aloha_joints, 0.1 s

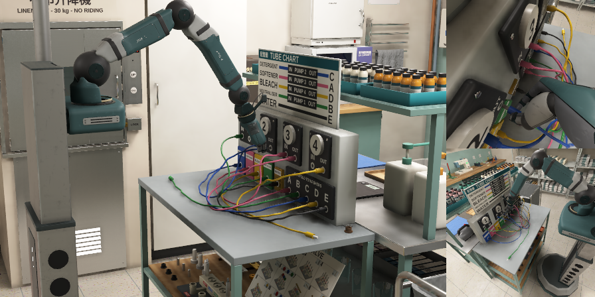R joints -2 55 93 12 109, 688 45 181, 45 58 -68, 0 -76 -65, 2, tips 17 35 124, 16 59 125, 6 45 63. Torso joints 880. Camera -392 -2022 707, 40 89 -22, 91 -41 0
[-0.028, 0.951, 1.618, 0.203, 1.897, 0.02, 0.017, 0.035, 0.124, 0.016, 0.059, 0.125, 0.006, 0.045, 0.063, 0.880]

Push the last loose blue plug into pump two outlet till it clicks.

[-0.027, 0.960, 1.593, 0.221, 1.879, 0.00, 0.017, 0.046, 0.121, 0.018, 0.047, 0.121, 0.006, 0.044, 0.063, 0.880]
